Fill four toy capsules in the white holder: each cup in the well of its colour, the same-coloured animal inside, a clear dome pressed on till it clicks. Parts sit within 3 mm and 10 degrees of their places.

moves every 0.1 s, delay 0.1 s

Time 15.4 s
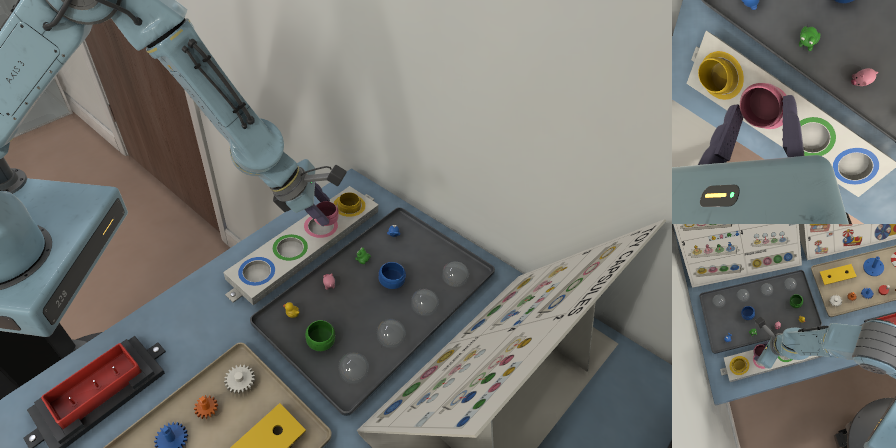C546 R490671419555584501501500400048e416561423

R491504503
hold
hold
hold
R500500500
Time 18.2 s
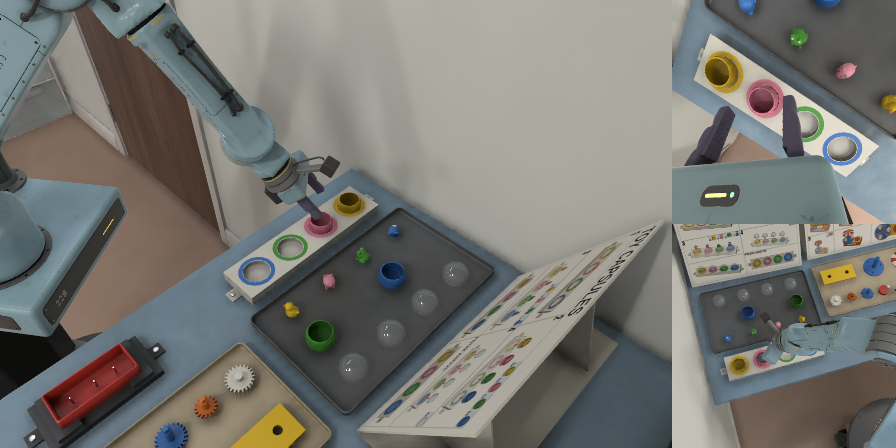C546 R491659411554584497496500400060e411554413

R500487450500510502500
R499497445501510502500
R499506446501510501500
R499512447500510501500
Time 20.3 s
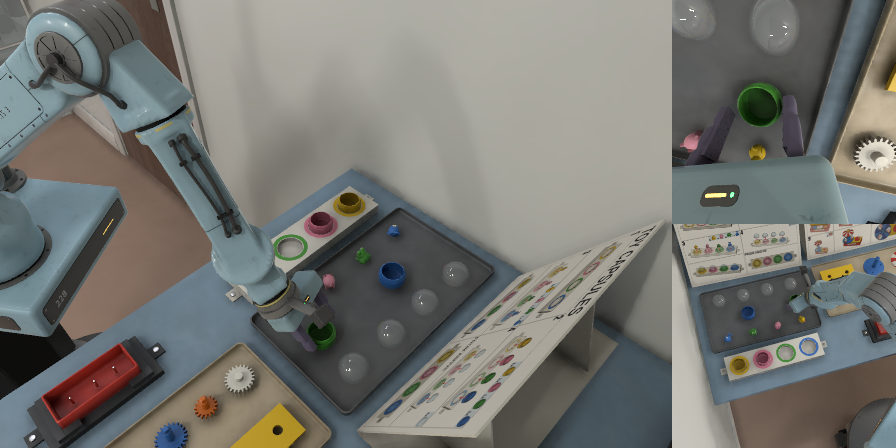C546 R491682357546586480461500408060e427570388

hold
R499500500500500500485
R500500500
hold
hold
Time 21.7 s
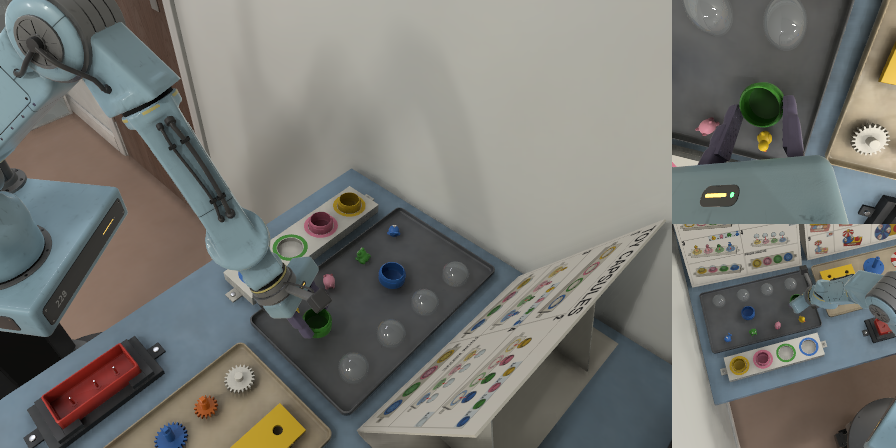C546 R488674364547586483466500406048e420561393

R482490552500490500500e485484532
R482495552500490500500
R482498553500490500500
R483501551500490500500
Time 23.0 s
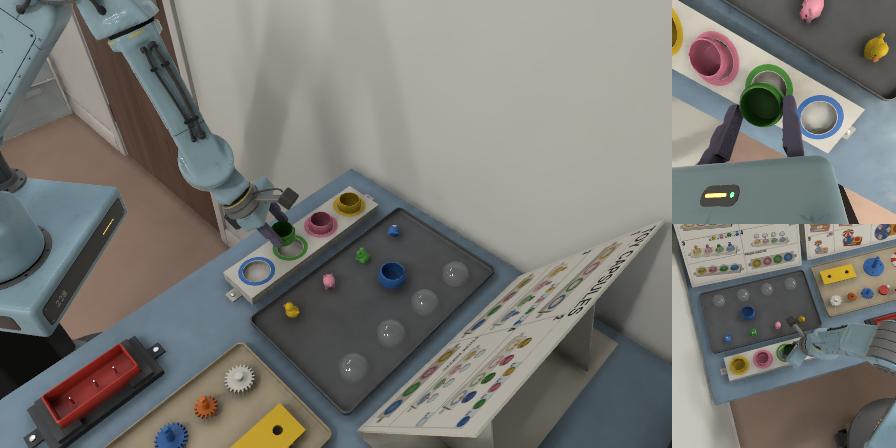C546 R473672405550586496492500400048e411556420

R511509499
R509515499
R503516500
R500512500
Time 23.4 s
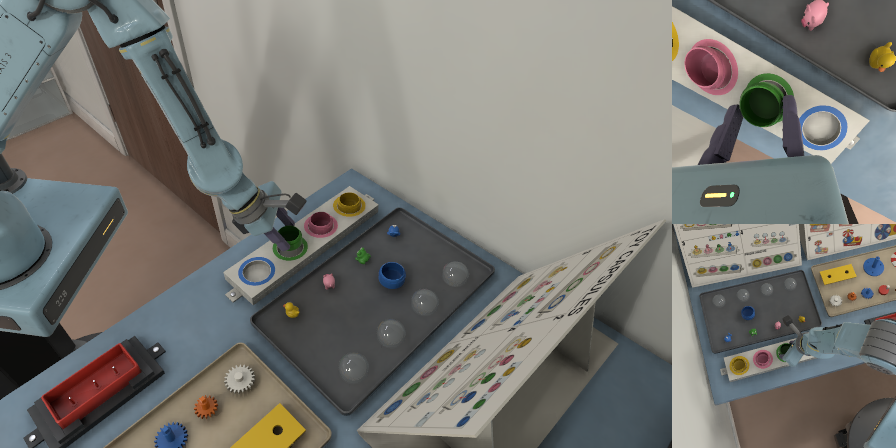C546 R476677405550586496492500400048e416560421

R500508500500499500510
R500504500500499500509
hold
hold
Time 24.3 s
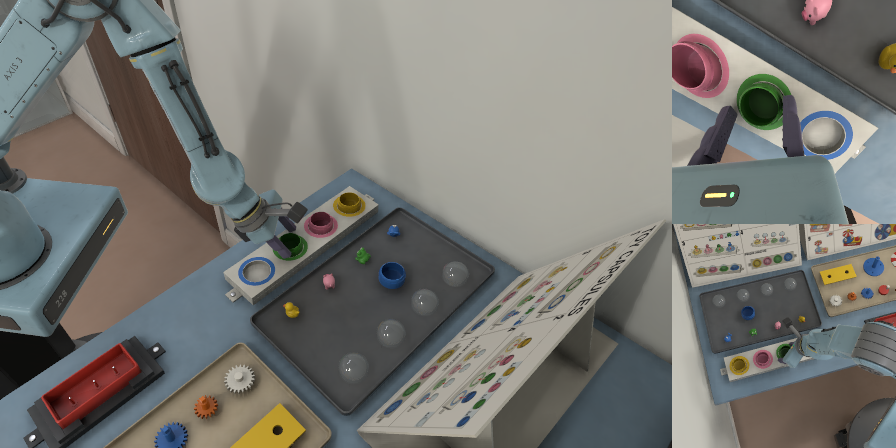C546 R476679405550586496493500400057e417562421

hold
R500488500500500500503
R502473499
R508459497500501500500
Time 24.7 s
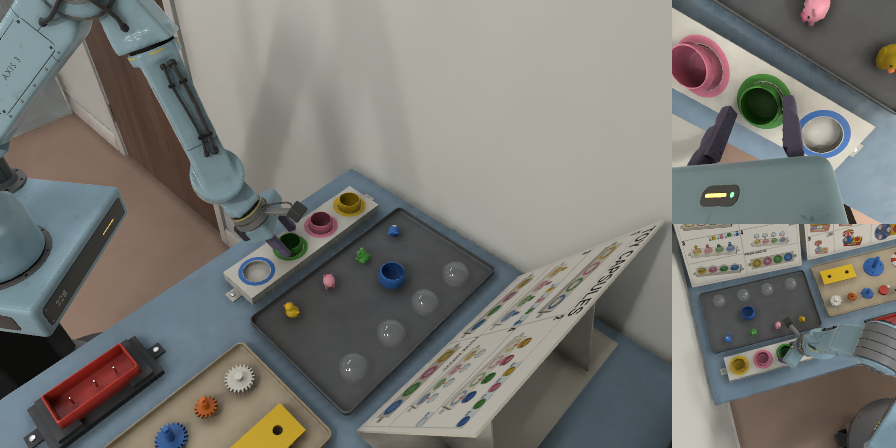C546 R476675405550586496493500400060e414557419

R517455494500502500500
R530462490500502500500
R542475485500503499500
R549492483500504499500
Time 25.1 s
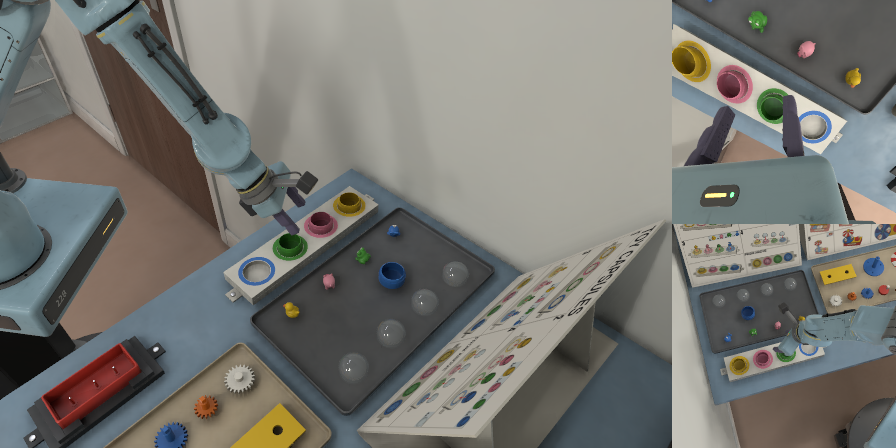C546 R486658401550586495491499400060e410551404

R551505483500504499500
R551515483500503499500
R549522483500503498500e534537488
R546528485500503498500e534541493
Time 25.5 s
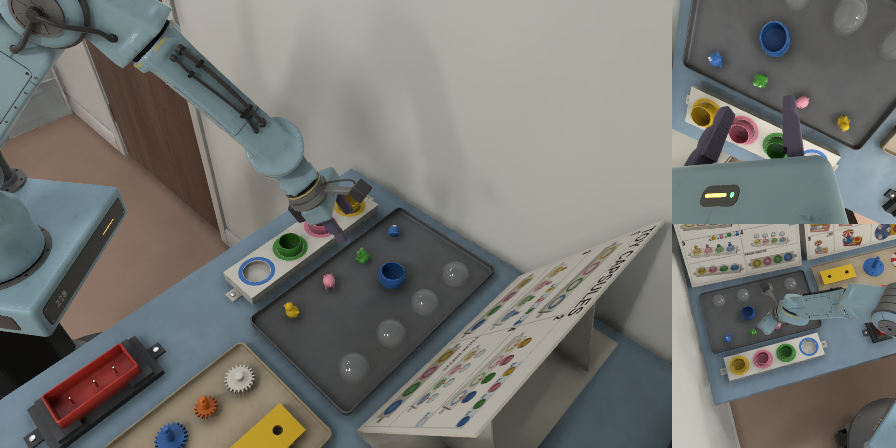C546 R508661394551586492485500401060e423564395

R541531487500503499500e531542494
R527526491e522532496
R512518496500500499500
R504509499
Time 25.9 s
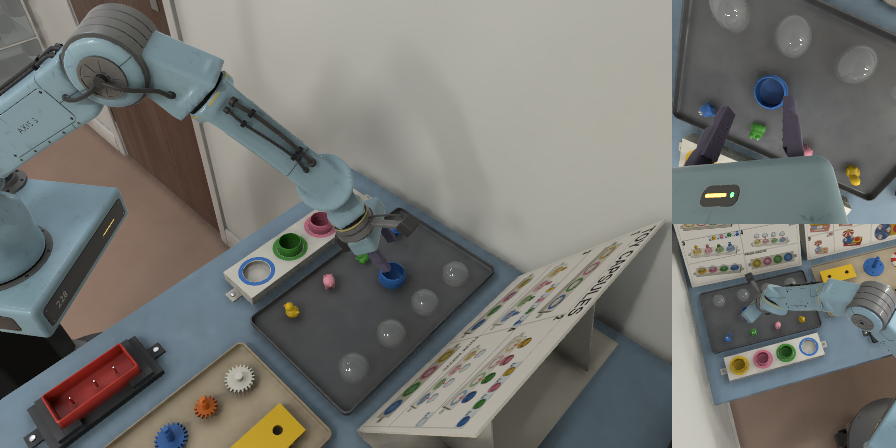C546 R522672389552585490481500402060e433578393

hold
hold
hold
R500501500
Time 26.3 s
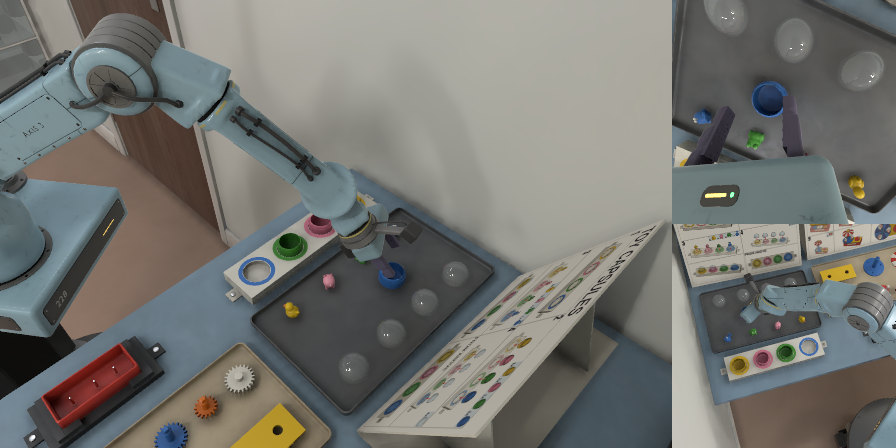C546 R523674389552585490482500402060e433578393

hold
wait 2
R501513499
R501524498
R501522499
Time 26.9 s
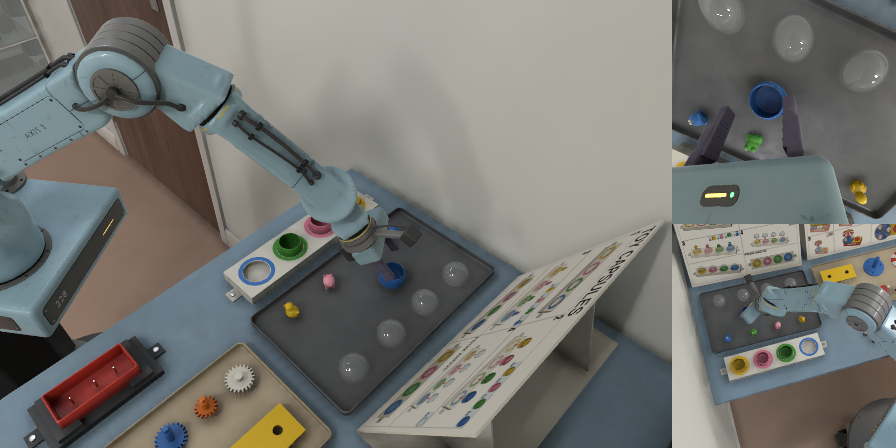C546 R523679389552585490482500402060e436582394

R500510500
hold
hold
R500500500500500500485
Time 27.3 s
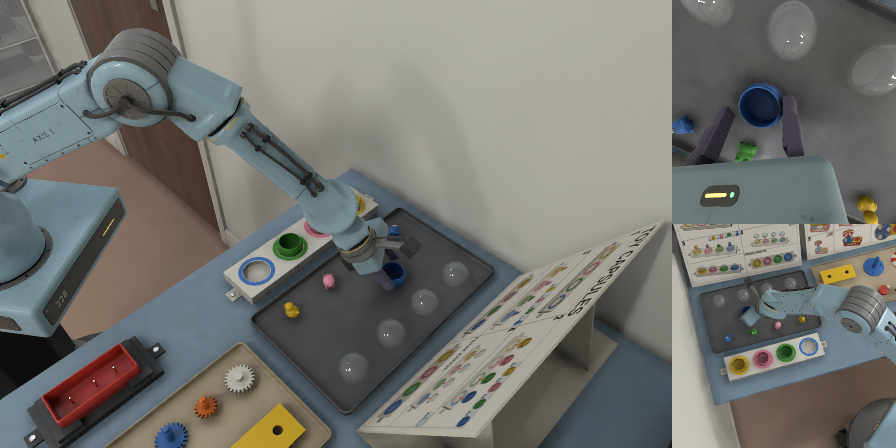C546 R523682389552585490482500402060e436584394

hold
hold
hold
R500500500500500500496
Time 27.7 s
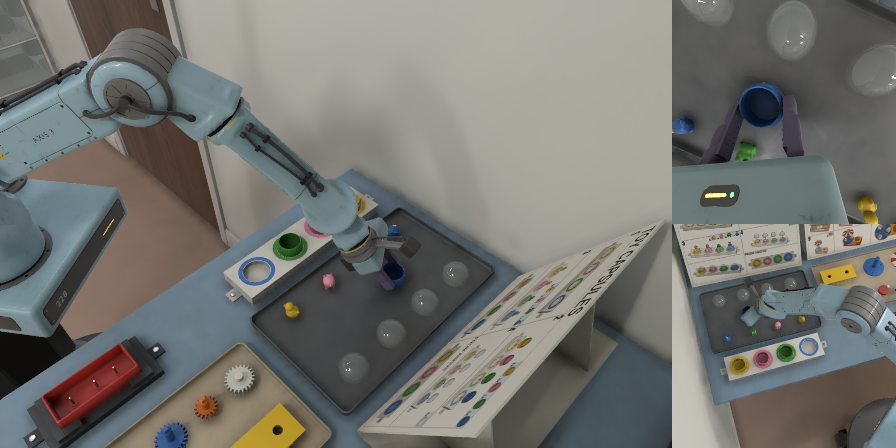C546 R523682389552585490482500402048e436584394

hold
hold
R495490500
R488481500
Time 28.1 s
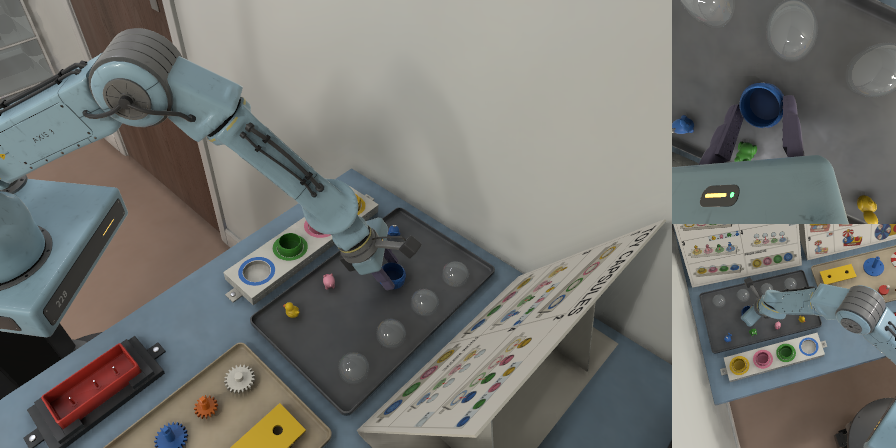C546 R523680389552585490482500402048e436582394

R471479501
R455483502
R446487503
R444491503
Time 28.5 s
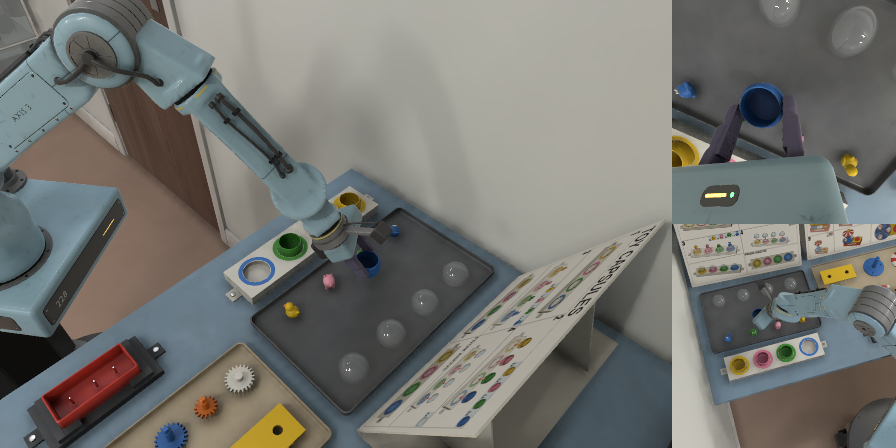C546 R505673389553584491482500402048e426568400

R445494503
R444495503
R444496503
R443498503e479483521
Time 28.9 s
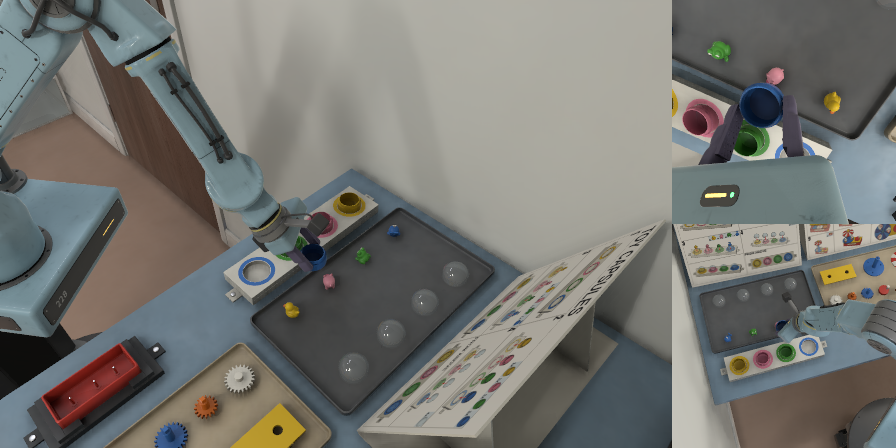C546 R481670390553585491482500402048e415557411

R443500502500501500500e481486518
R447502502e485490516
R462504502
R480504501
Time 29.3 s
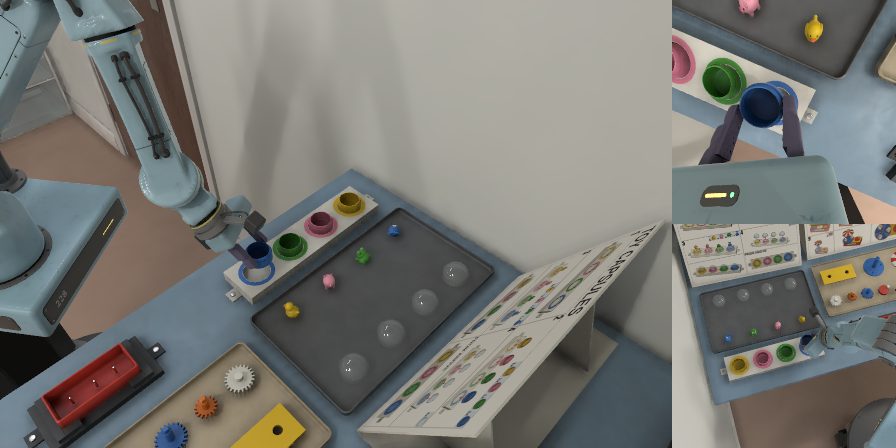C546 R460671391553584490481500402048e409553418

R493504500
hold
hold
hold
hold
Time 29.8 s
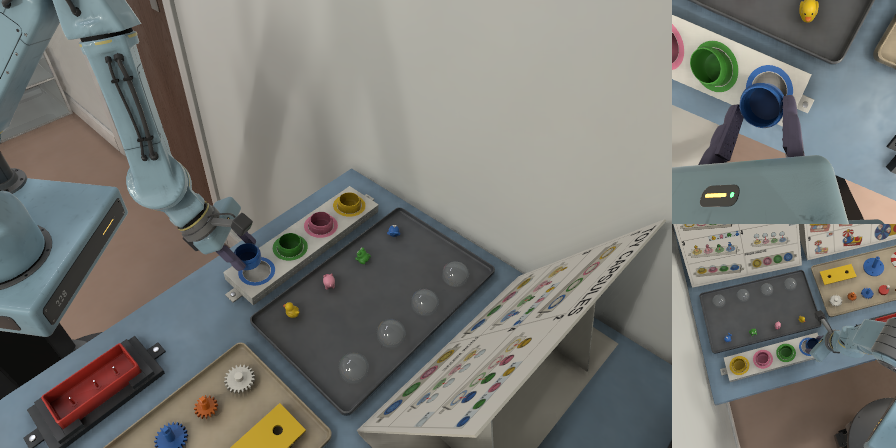C546 R458672391552585490481500402048e409553418

R506505499
R512511498
R510515498
R503516499
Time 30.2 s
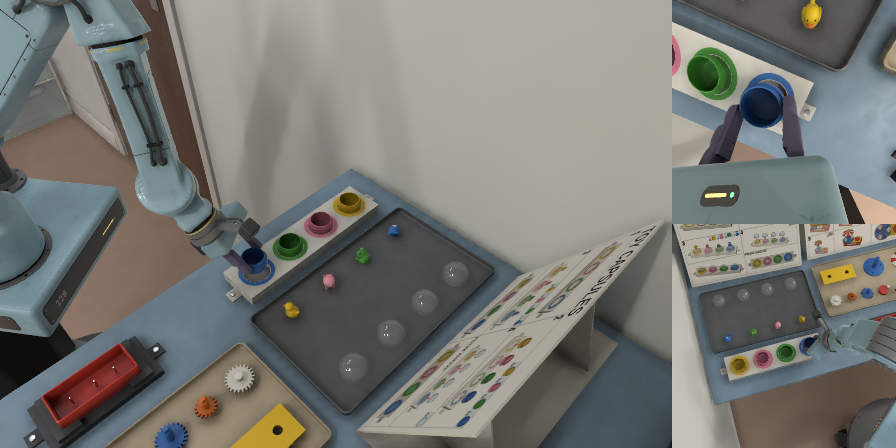C546 R461676391552585490481500402048e414557419

R500513500
R500509500500500500510
hold
R500501500
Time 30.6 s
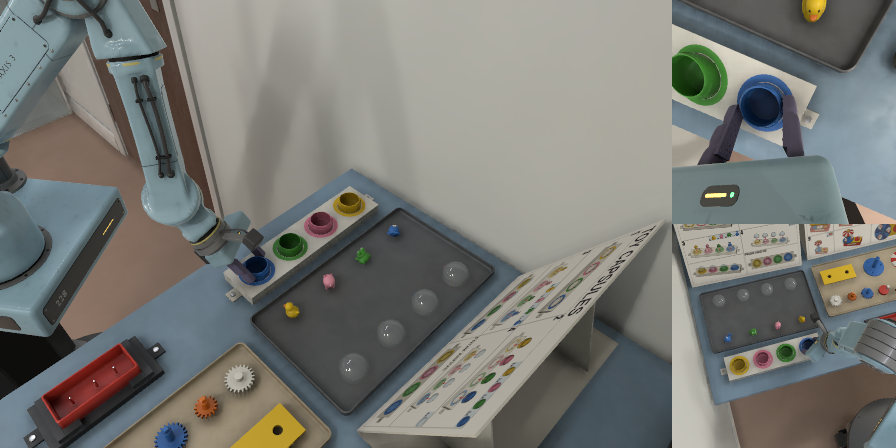C546 R461680390552585490481500402057e417561420

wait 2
R500499499
R499497499
hold
R500499500
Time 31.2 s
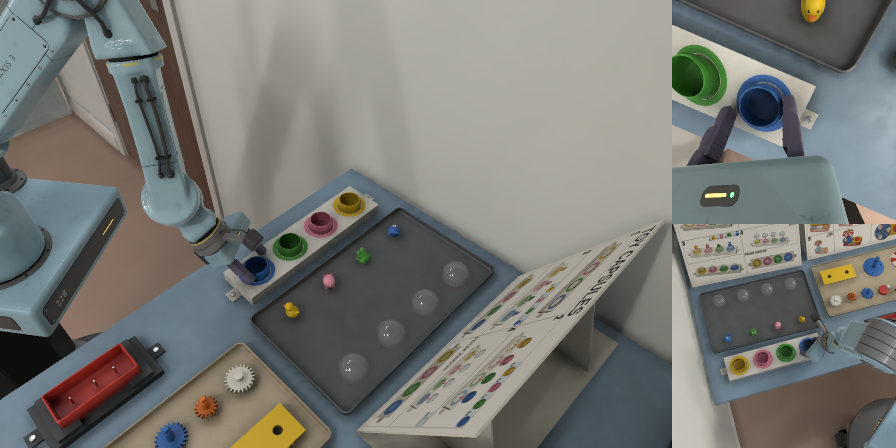C546 R461679390552585490481500402058e417560419

hold
hold
R500484500500500500466
R500469500500503500500
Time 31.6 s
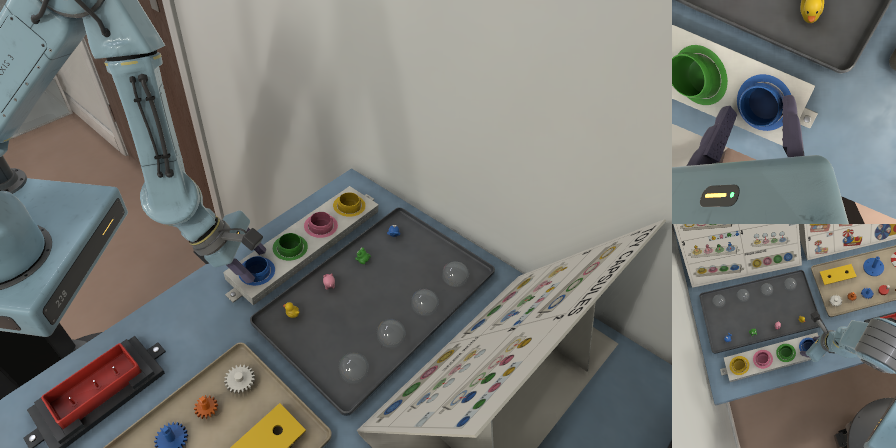C546 R461677390552585490481500402057e415558419

R500462501502515502500
R501465503505527505500
R501473504507535506500
R500484504507537506500
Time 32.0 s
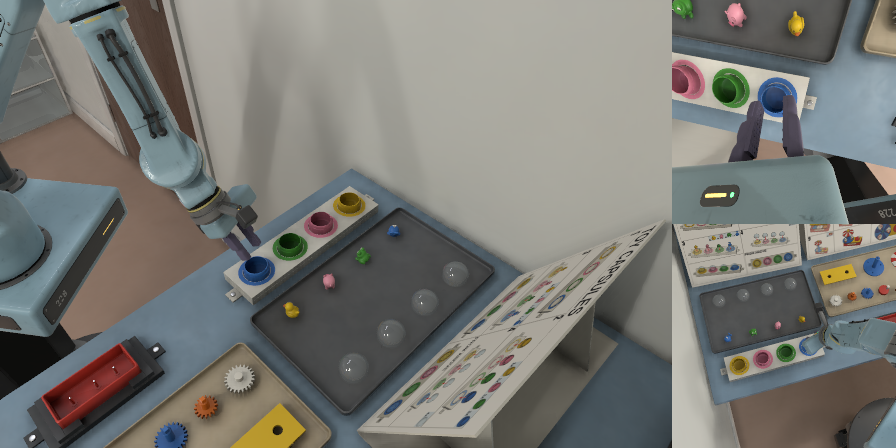C546 R461662391542588479449504414024e401548419

R502492504508538505500
R501496504509537503500
R501498503509538501500e504508515
R501499504509538500500
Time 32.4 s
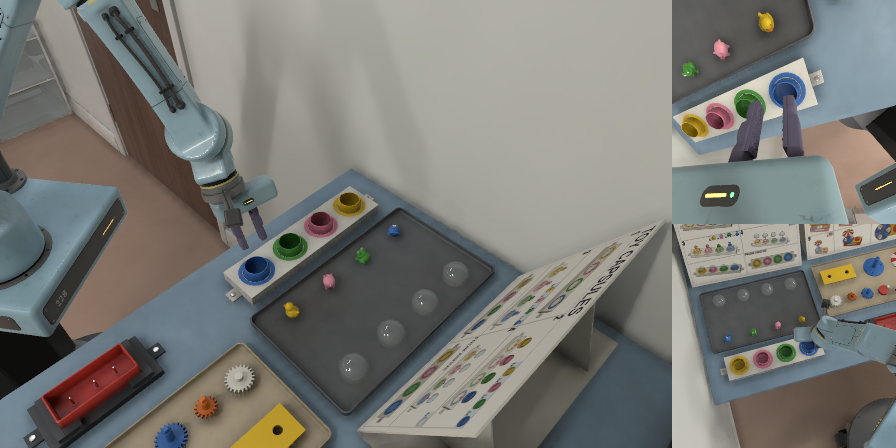C546 R462660392523594473411509456024e401549424

R501501505509537499500
R501502503509537498500
R501504503508537497500
R501504504507536495500
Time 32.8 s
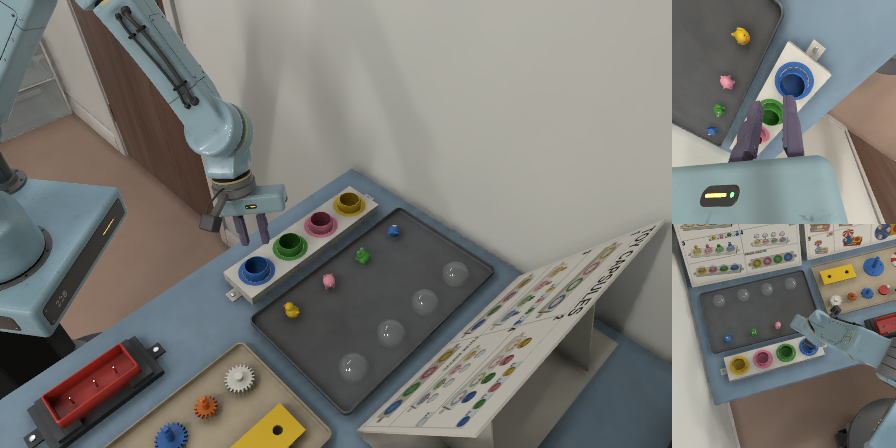C546 R462661394511597477402514513024e404553428

R501505504507537494500e505509514
R501505504506537493500
R501506504504537492500
R500506504504537492500
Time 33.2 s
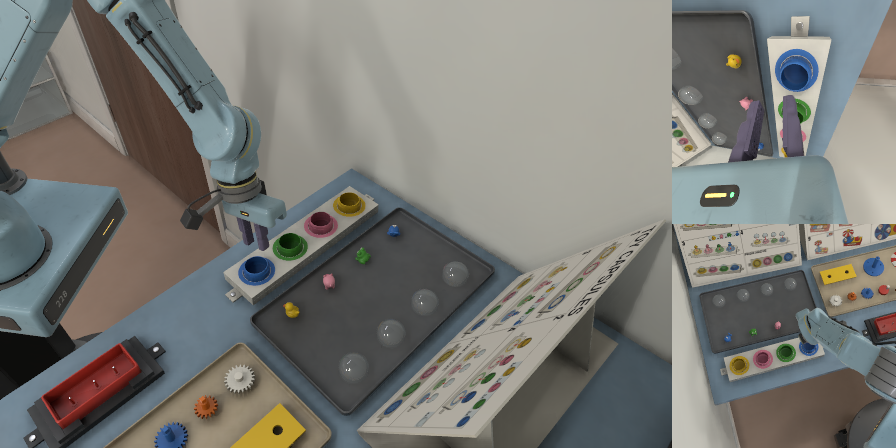C546 R463663396509598480426520564024e406557434

R500507504503537491500
R501508503501537491500e502517526
R501508504500537491500e502522533
R501509504499537491500
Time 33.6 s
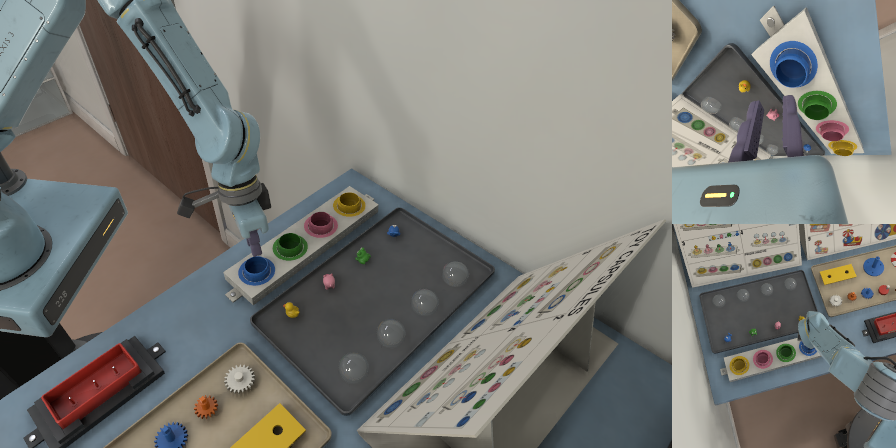C546 R463666398510597478475524594024e407564445

R501509503497537491500
R501509504496536492500
R501507504496529493500
R501504502497521495500
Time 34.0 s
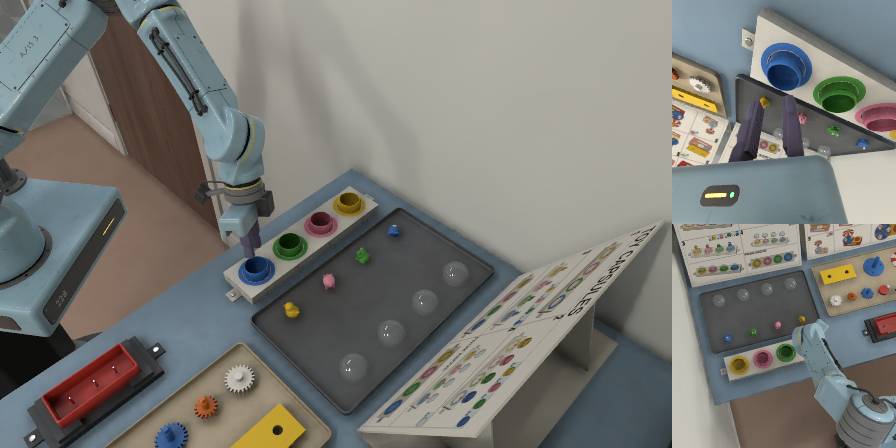C546 R463670399508595469527528592024e407577460

R501503501498511498500
R500503500
hold
hold
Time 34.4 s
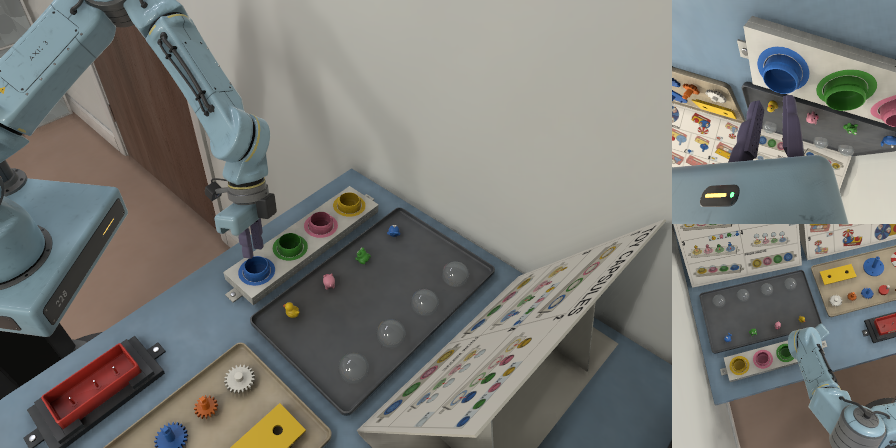C546 R463671399507594466537529588024e407581463

hold
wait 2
R504497495
R510495488
R521500474e523507482
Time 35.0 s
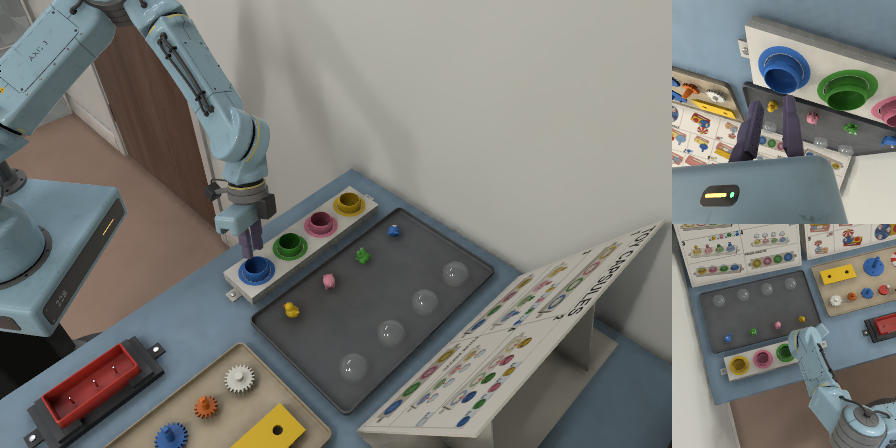C546 R464670398507594466536529588024e409581461

R530508463e534515473
R533515458
R530518461
R518513477
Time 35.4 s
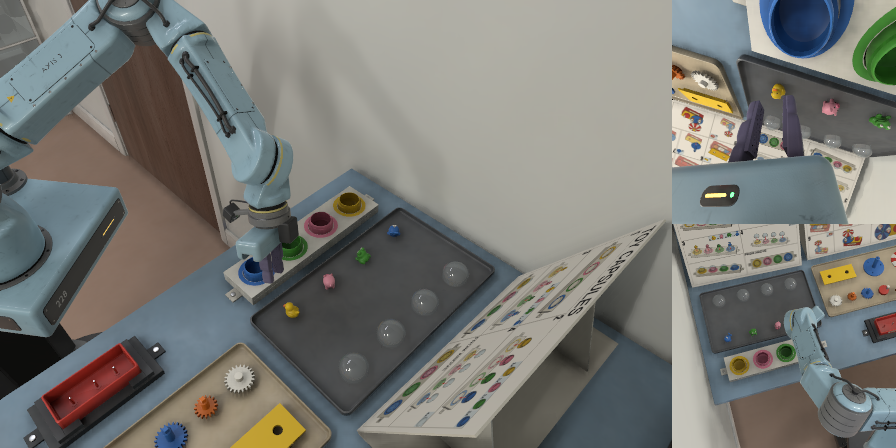C546 R477674382506594466537529588024e424588448

R506506493
R501502501
R500502500
hold
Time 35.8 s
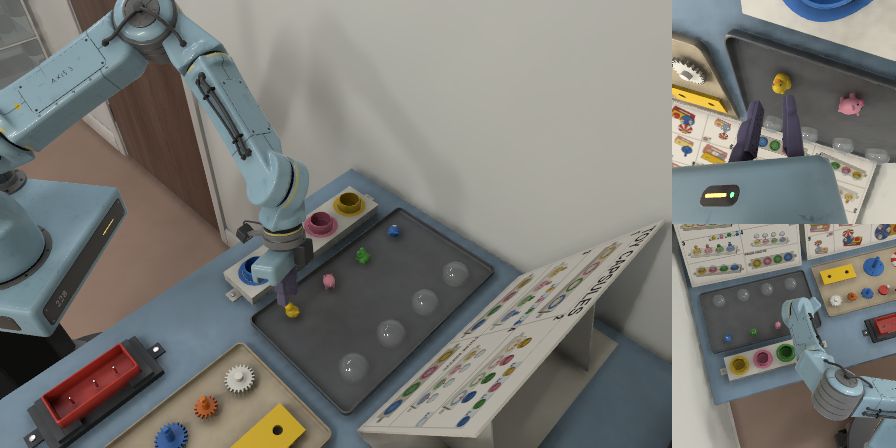C546 R480677379506594466536529588024e426589446

hold
hold
hold
hold
R500508499500503500500
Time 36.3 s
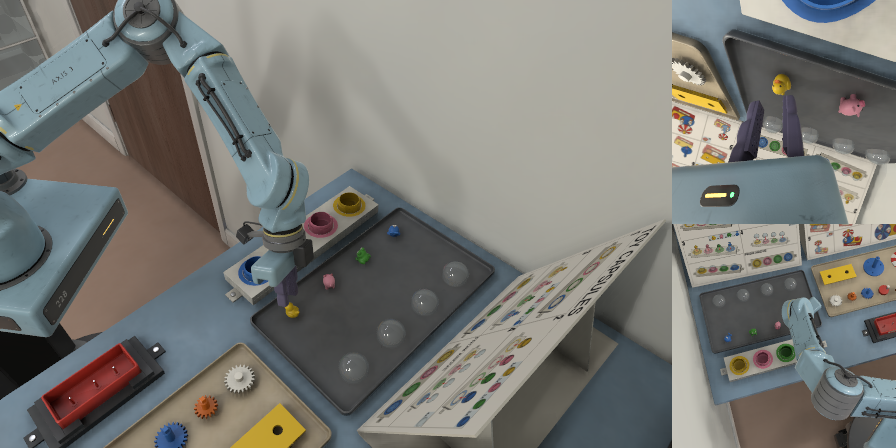C546 R480677379507594466537529588024e426589446

R500515498500504500500
R500513498500503500500
R499507498
R500503499
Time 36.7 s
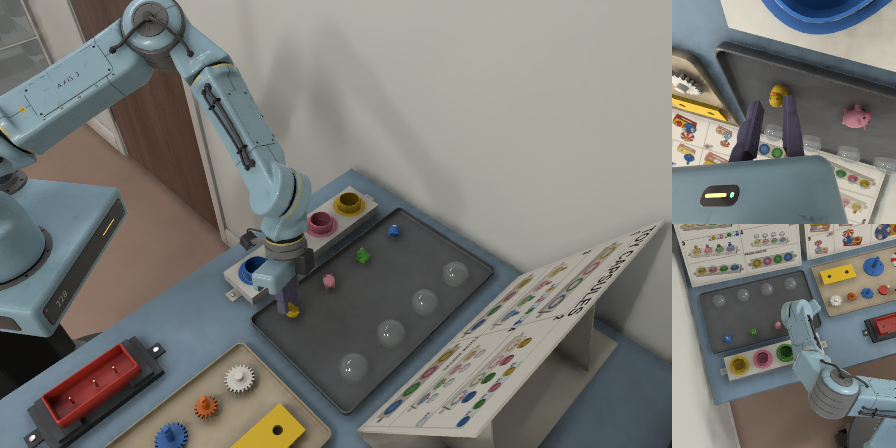C546 R480682378505594466540529587024e428593446

R500502500
hold
R500500500500500500488
hold
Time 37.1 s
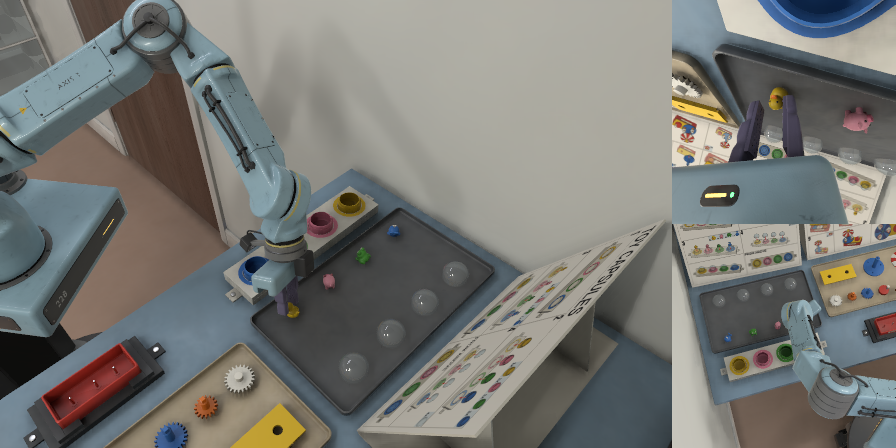C546 R480682378505594466540529587023e428593446

hold
hold
R500500500500500500496
hold
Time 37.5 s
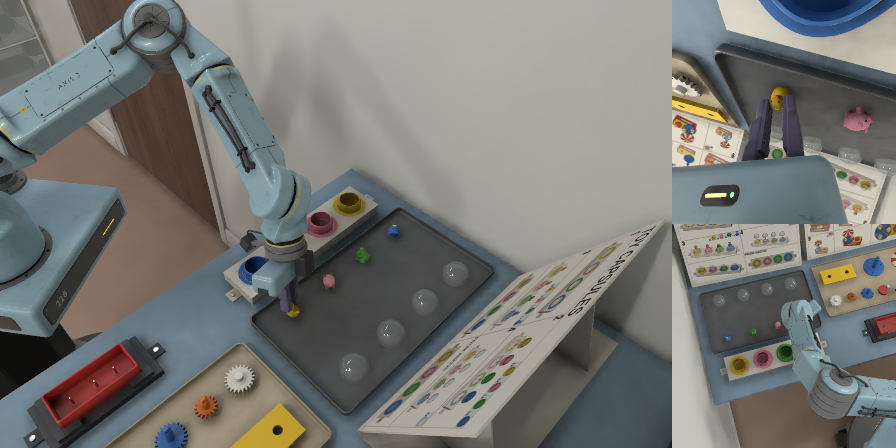C546 R480682378505594466540529587014e428593446

hold
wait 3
R503489506501501500500
R507479514501502501500
R513478529502504502500e492502515
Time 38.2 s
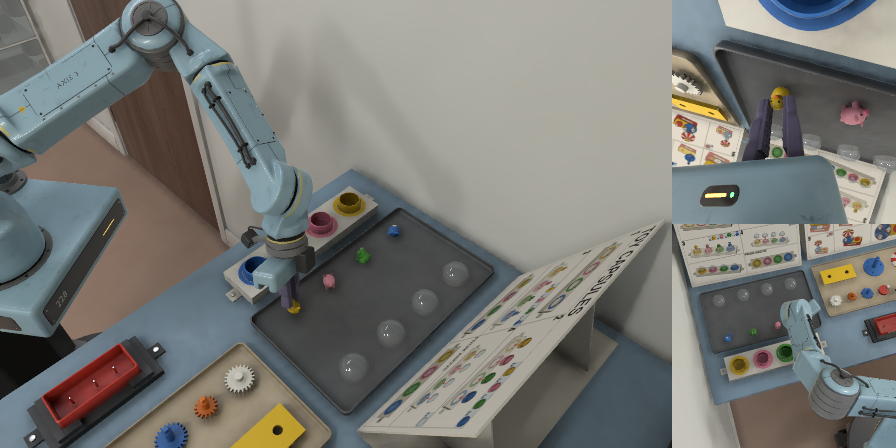C546 R481678381504594467542529586014e426592447

R520485542503507503500
R523489548504508503500
R524491549504509502500
R524493550505509502500
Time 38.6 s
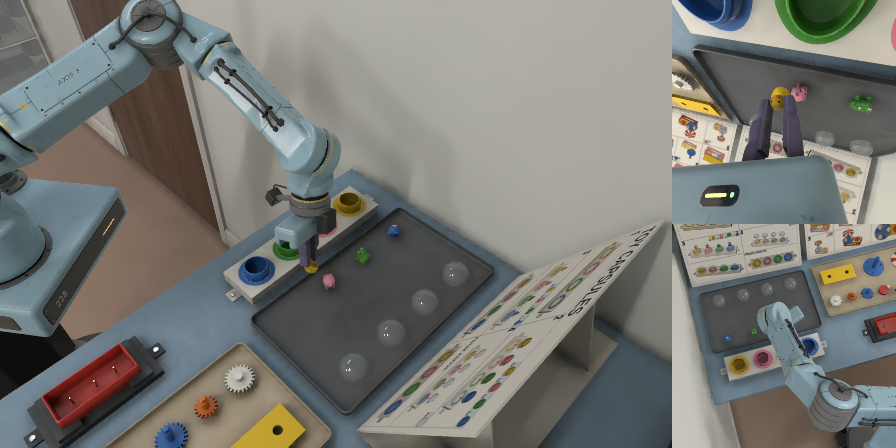C546 R490672400497596471550526582014e425596453

R524494551505508503500e505515502
R524495549505508502500e508517499
R524497550505508502500e511517494
R523499547505508502500e513519490
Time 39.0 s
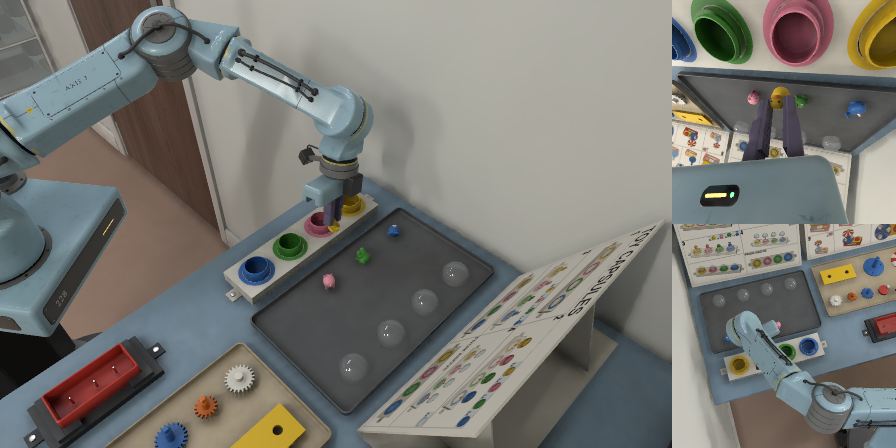C546 R500669422490597478560523577014e428603453

R523500545505508502500
R519502538505507501500
R512503524503504500500
R506503512502502500500
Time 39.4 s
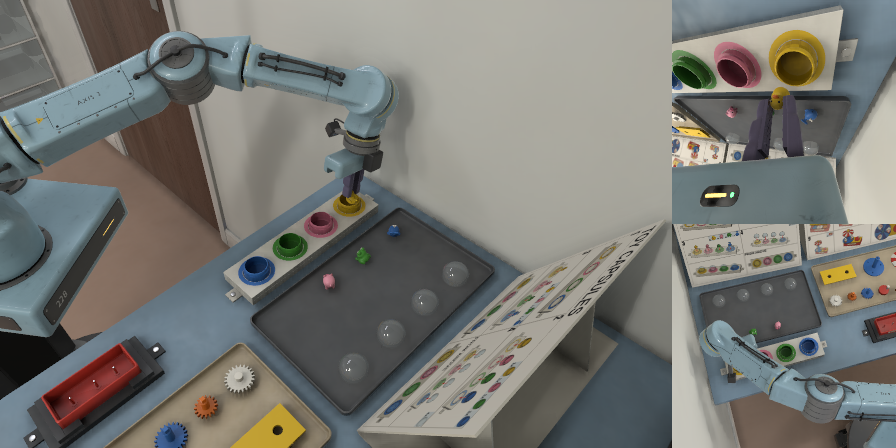C546 R507670438486598484567521572014e433611448

R503503504
hold
hold
hold
hold
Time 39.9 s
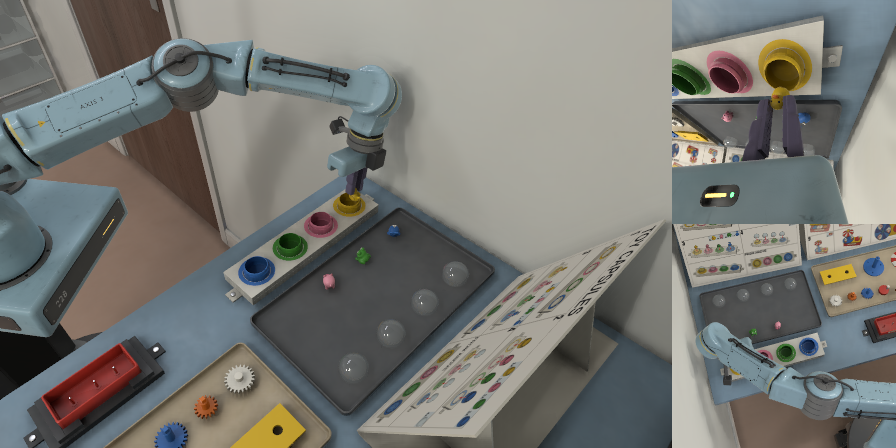C546 R508670439486598486567520572014e434612447

hold
R496504503
R493508505
R494511505
R497514503
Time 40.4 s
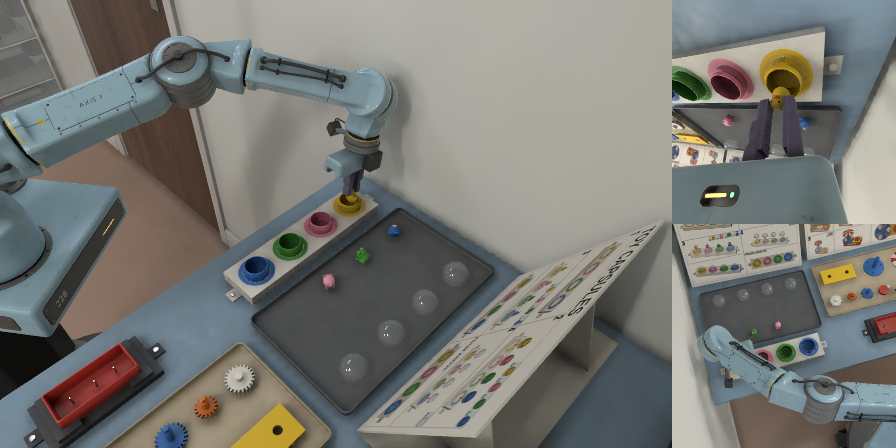C546 R506673441486598486567520572014e432612450

R499514501
R500511501
R500506500
R500504499
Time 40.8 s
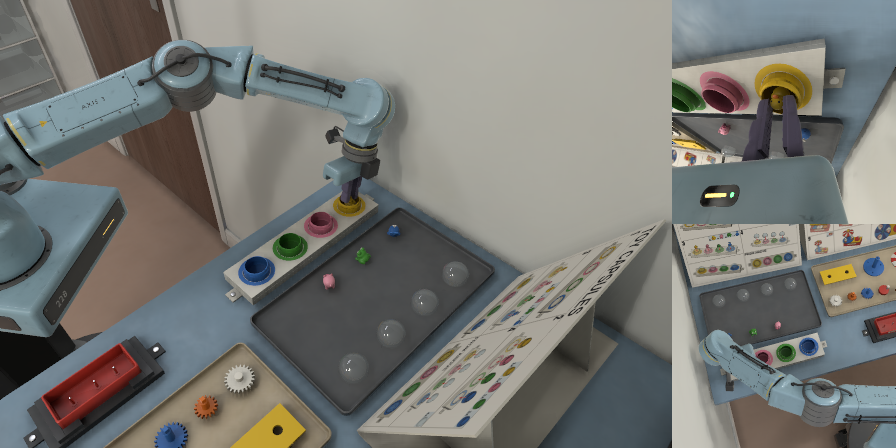C546 R506678441486598486567520572014e432614450

R500502500
hold
hold
hold
R500500500500500500510
